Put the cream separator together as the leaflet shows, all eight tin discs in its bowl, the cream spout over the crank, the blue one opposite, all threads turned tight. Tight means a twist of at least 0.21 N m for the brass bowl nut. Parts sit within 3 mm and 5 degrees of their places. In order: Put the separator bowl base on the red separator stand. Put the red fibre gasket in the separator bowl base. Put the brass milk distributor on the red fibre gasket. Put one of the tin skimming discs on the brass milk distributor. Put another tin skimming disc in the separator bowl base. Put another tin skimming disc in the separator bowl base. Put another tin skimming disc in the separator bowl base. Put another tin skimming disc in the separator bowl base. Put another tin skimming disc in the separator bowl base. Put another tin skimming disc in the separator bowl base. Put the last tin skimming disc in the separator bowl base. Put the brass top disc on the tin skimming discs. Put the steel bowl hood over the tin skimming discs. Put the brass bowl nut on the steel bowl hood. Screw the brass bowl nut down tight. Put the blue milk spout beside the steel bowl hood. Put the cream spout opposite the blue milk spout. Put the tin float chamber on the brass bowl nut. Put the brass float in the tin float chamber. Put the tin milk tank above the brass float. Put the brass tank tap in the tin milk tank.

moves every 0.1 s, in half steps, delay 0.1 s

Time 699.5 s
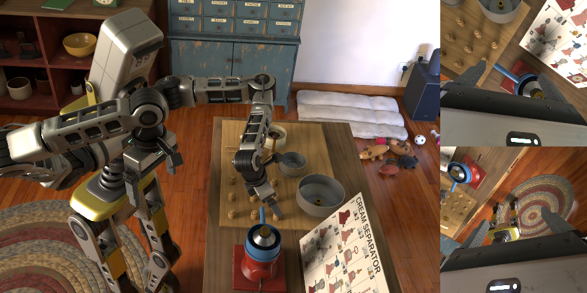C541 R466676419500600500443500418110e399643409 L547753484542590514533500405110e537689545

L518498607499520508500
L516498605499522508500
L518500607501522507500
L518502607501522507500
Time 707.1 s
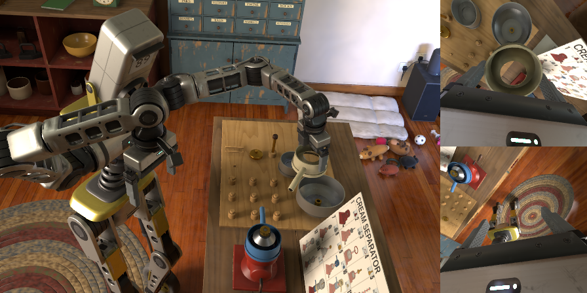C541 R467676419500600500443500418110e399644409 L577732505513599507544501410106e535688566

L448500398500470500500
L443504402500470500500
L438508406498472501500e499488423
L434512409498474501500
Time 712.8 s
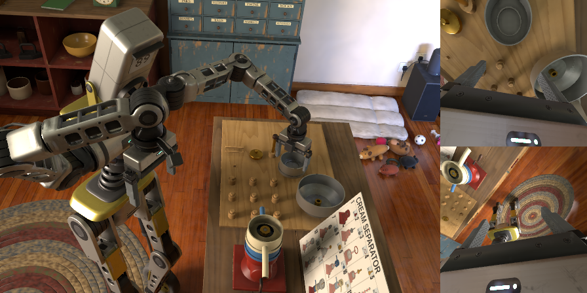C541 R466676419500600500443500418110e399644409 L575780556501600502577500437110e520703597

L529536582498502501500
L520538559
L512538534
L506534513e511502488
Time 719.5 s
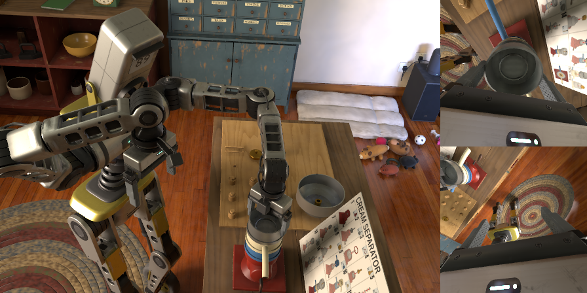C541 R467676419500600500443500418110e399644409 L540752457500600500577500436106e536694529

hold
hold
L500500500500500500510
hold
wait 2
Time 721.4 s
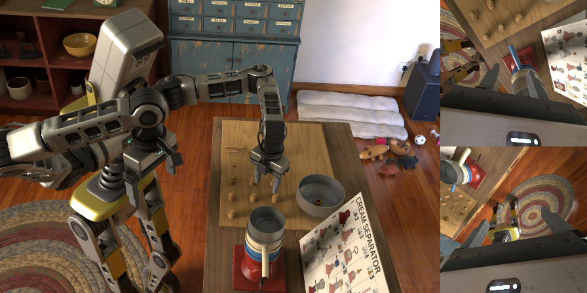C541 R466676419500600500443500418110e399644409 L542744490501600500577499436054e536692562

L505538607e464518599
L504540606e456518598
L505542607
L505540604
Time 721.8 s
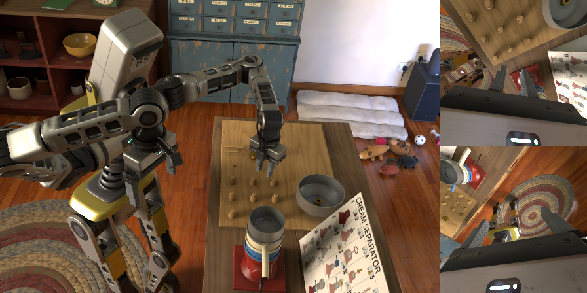C541 R466676419500600500443500418110e399643409 L543752513500600500577500436030e529696584

L504542606
L505542604
L505544604
L504544603
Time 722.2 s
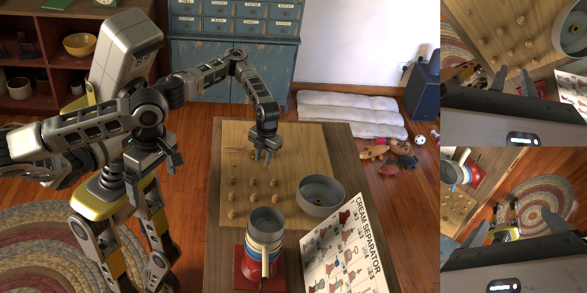C541 R466676419500600500443500418110e399643409 L544761535500600500577500436030e515700602

L502544604
L505546604
L505548604e434504533
L504548603e442506527
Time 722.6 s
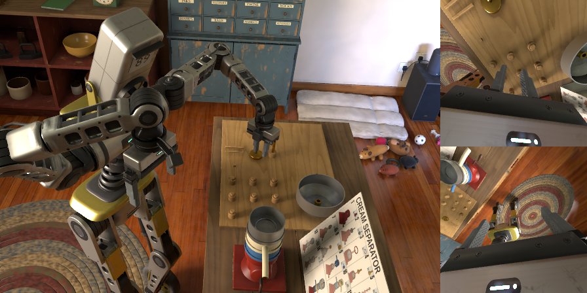C541 R466676419500600500443500418110e399643409 L544771557500600500577500436030e500701613

L504548600e450506521
L506552599
L504554597
L503556583
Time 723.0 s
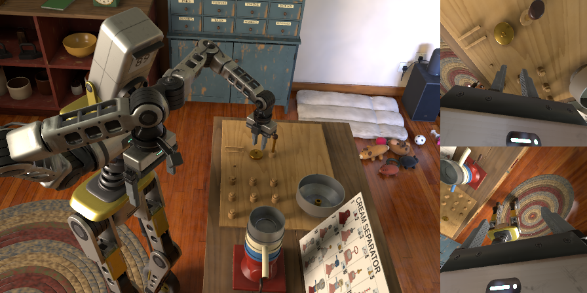C541 R466676419500600500443500418110e399643409 L545781579500600500577500436030e489702618

L501554561
L503548536
L501538514
L500524503
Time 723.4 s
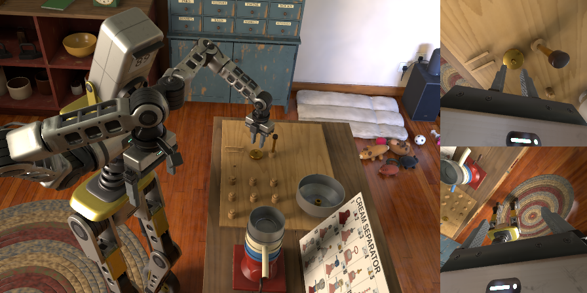C541 R466676419500600500443500418110e399643409 L546793593500600500577500436030e489701618

hold
hold
hold
hold
hold
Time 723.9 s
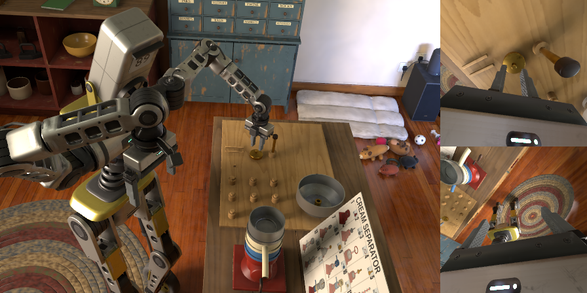C541 R466676419500600500443500418110e399643409 L546796593500600500577500436030e490701617

L502510499
L502518499
L500526500
L500528500
L500524500
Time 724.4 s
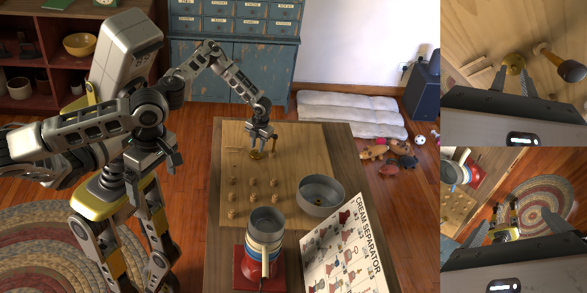C541 R467676419500600500443500418110e399643409 L546799593500600500577500436030e493702617

L500516500
hold
L500502500
L500500500500500500478
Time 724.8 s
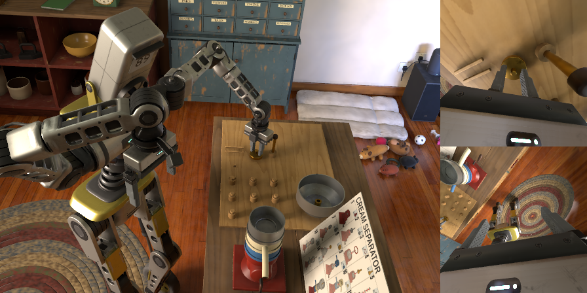C541 R467676419500600500443500418110e399643409 L546803593500600500577500436030e495702615

hold
hold
hold
hold
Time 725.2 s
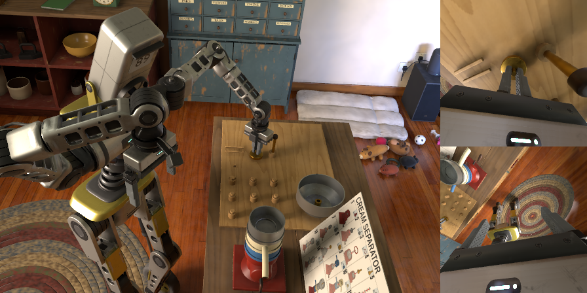C541 R466676419500600500443500418110e399643409 L546803593500600500577500436011e495702615

hold
L500488500
L500472497e481504508
L500450487e467504514
L498434476
L496428451
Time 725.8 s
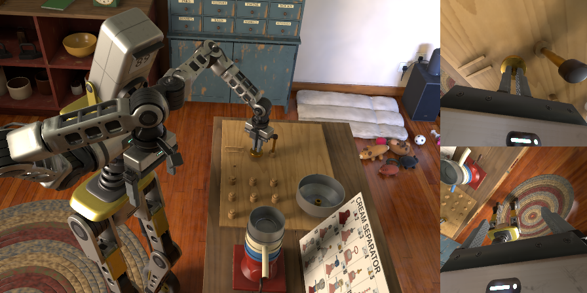C541 R467676419500600500443500418110e399643409 L546797592500600500577500436011e491702617

L497428427
L498434412
L497442404
L496448400
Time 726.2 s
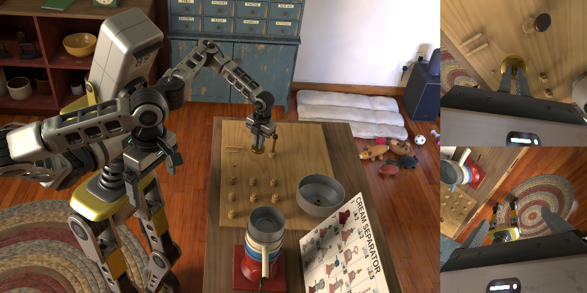C541 R466676419500600500443500418110e399643409 L545782578500600500577500436011e490701617

L497452399
L496454397
L495454396
L495454399
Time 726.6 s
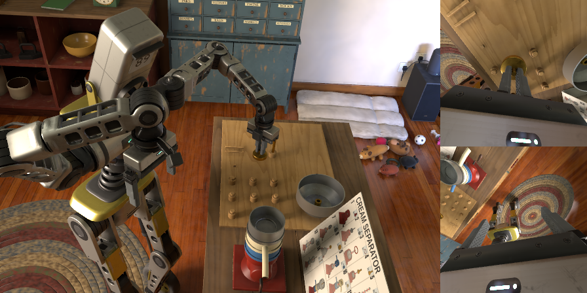C541 R466676419500600500443500418110e399643409 L545771557500600500577500436011e501701612

L496454397
L496456397
Re500500500 L496456397e568484432
L496454397
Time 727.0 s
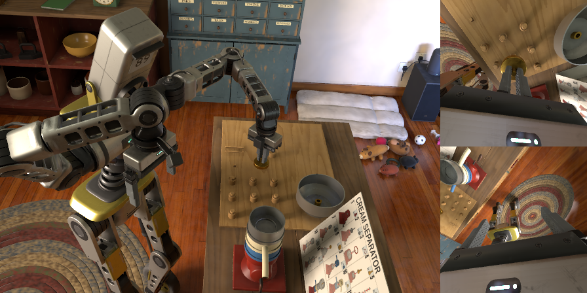C541 R466676419500600500443500418110e399643409 L544761535500600501577500436011e516701601

L496452397
L495454399
L496454397
L496454397
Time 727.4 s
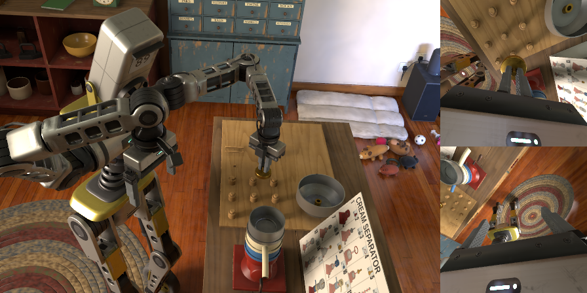C541 R466676419500600500443500418110e399643409 L543751513500600501577500436011e529696584

L496452397e531468405
L496454397
L496454397
L496458397
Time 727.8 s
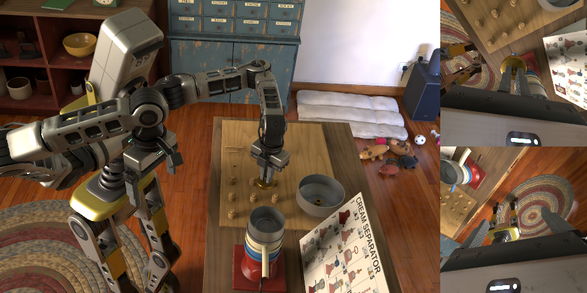C541 R466676419500600500443500418110e399643409 L542741491500600501577500436011e536690562

L496460397
L496472400
L495486406
L497512427
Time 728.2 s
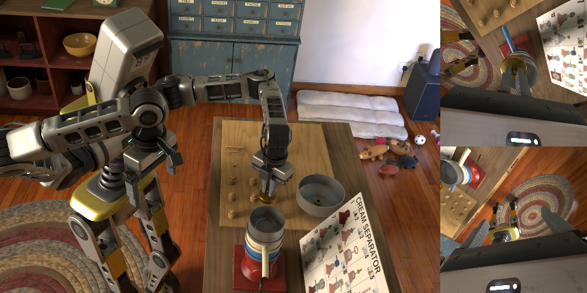C541 R466676419500600500443500418110e399643409 L541733469500600501577500436011e536686540

L499538452
L501558476
L501564492
L500554500
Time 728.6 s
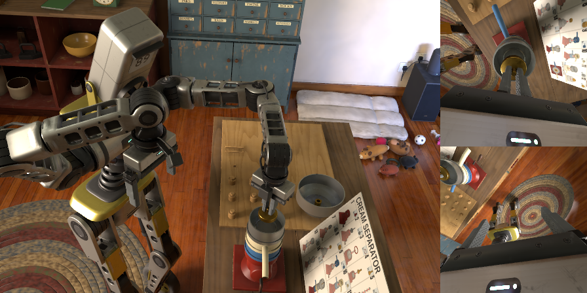C541 R466676419500600500443500418110e399643409 L540740457500600501577500436011e535689529

L500536503
L500518500
hold
L500500500
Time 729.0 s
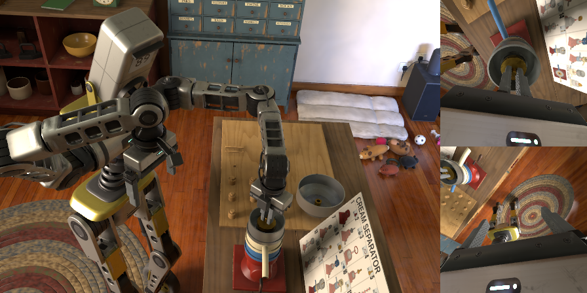C541 R466676419500600500443500418110e399643409 L540748457500600500577500436011e536693529

hold
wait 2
L500504500
L501508502
L501514502
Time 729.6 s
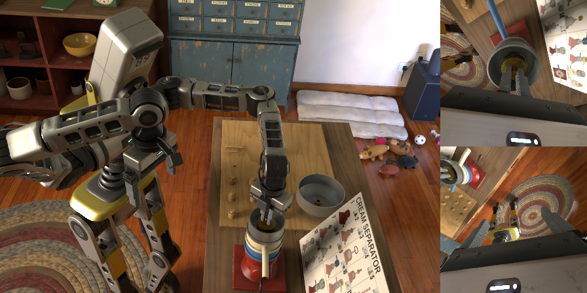C541 R466676419500600500443500418110e399643409 L540749457500600500577500436011e536693529

L500514500
L500510500
hold
hold
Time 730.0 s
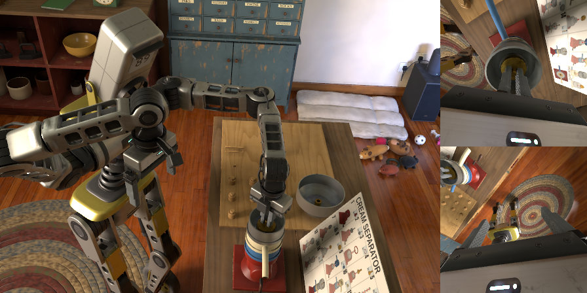C541 R466676419500600500443500418110e399643409 L540751457500600500577500436011e536694529

hold
hold
L500500500500500500519
hold
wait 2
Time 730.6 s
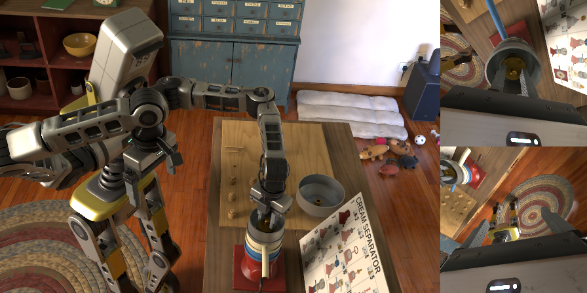C541 R466676419500600500443500418110e399643409 L541751457500600500577500436030e536694529

L500494500
L500482500
L501462502
L504444505
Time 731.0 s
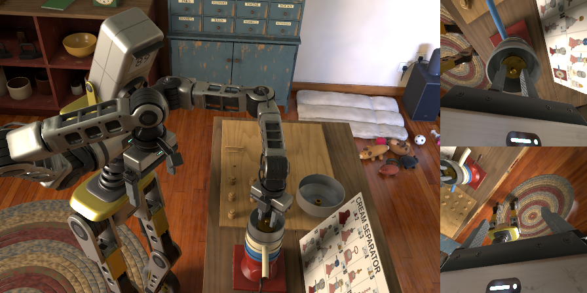C541 R467676419500600500443500418110e399643409 L541749457500600500577500436030e536693529

L514442517500502500500
L529458536502504499500
L548482556503506497514
L564504572503506497500
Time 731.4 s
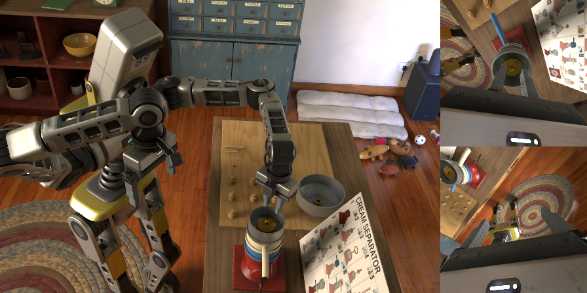C541 R466676419500600500443500418110e399643409 L545738463501600501576500435030e536689533

L571522581503508497500
L573534583503510497500e507512562
L571540581505510496500e503512557
L570544580505510496500
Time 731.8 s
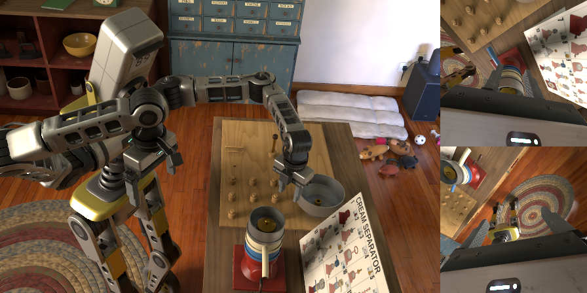C541 R467676419500600500443500418110e398643409 L560743480503600503571500430044e538690546

L570546580505508496500
L570548580503508495500
L569548578503510495500
L567550579503510497500
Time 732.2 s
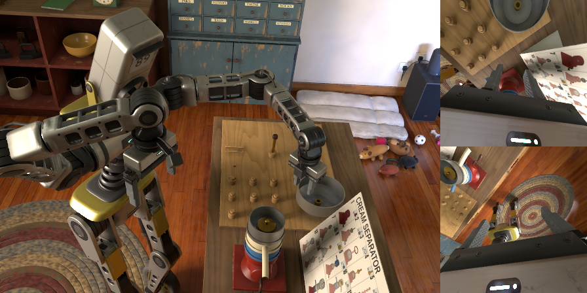C541 R466676419500600500443500418110e399643409 L575753497506600505566500425044e538695556

L568552576503508497500
L568554576503508495500
L565556573503508495500
L564560572502508496500
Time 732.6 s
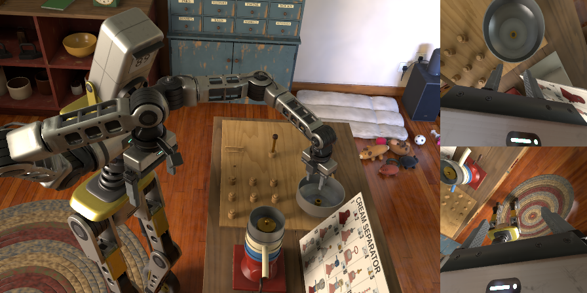C541 R466676419500600500443500418110e399643409 L589765513509599507561500421044e537700562

L554562559502506496500
L538562544502504496500
L523552525
L510540510
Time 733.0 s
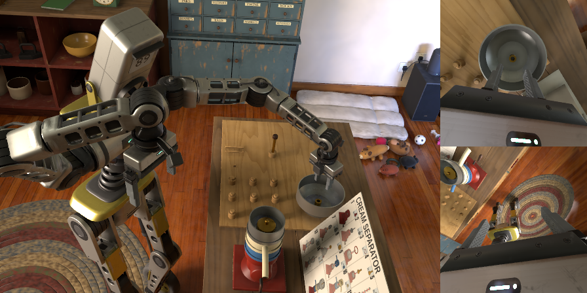C541 R467676419500600500443500418110e399643409 L599778525511599508558500419044e537706562

L503524500
L499510498500502500500
L499502498
L499500498500500500500
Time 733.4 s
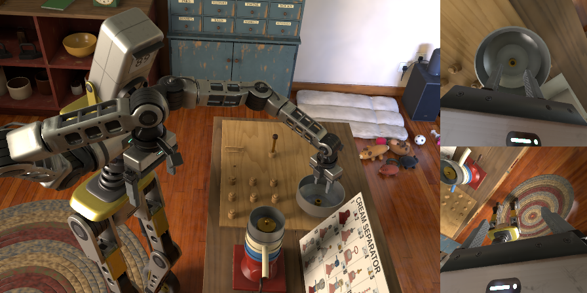C541 R466676419500600500443500418110e399643409 L600782526511599508558500418044e537709561

L500500500
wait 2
L500510500
L500524500
L499542498
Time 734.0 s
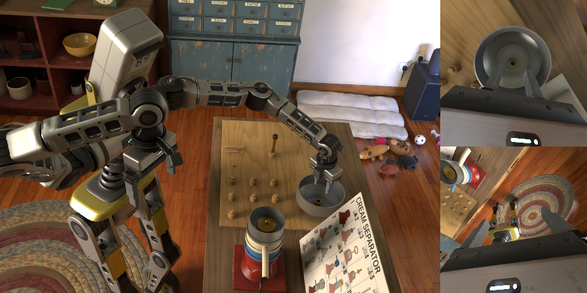C541 R466676419500600500443500418110e399643409 L600784526511599508558500418044e537709561

L500554500
L500562500
L500562500
L500554500
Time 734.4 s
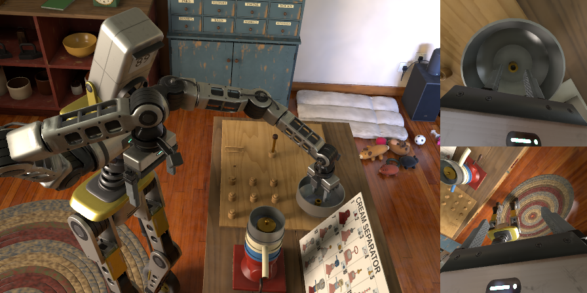C541 R466676419500600500443500418110e399643409 L600795525511599508558500418044e536715557

L500544500
L500530500
L500518500
hold
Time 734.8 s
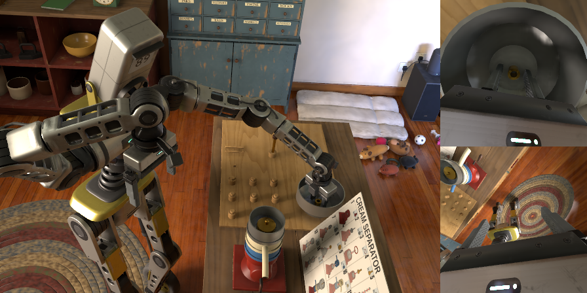C541 R467676419500600500443500418110e399643409 L600804526511599508558500418044e535720552

hold
L500500500500500500471
hold
hold
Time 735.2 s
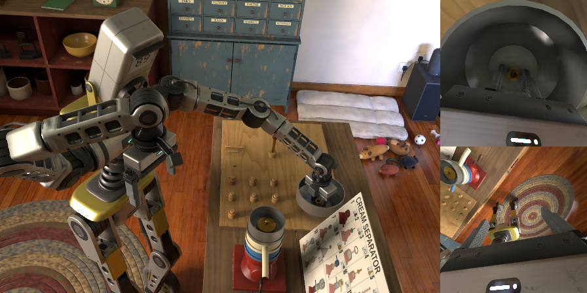C541 R466676419500600500443500418110e399643409 L600804525511599508558500418024e535721552

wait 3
L500488500
L499472498
L497448497
L491426489e508450532
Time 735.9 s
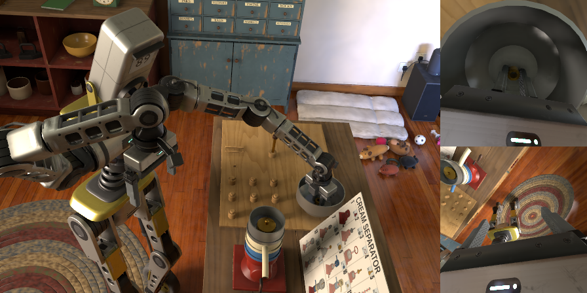C541 R467676419500600500443500418110e399643409 L600802525511599508558500418024e536719553

L481410477
L469404466
L462406456
L457410450
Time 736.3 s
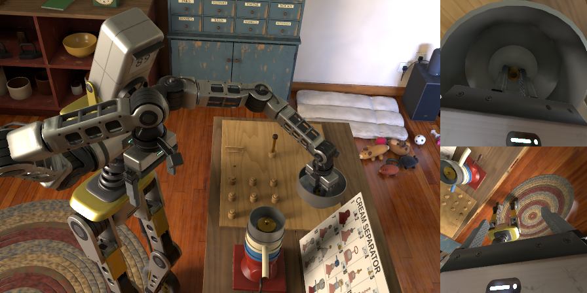C541 R467676419500600500443500418110e399643409 L596785521512599508558500418024e537708561

L452414444
L449418441
L445422436
L444426435
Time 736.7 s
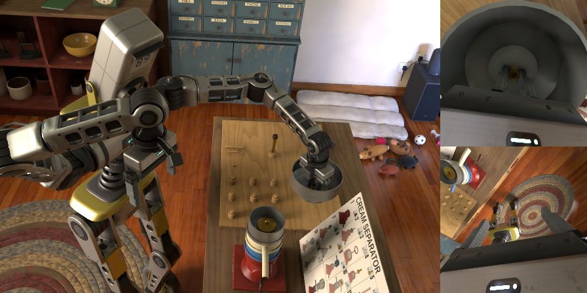C541 R467676419500600500443500418110e399643409 L586767510512599508558500418024e537700562

L443428433
L442430432
L442432432e501464460
L442434432
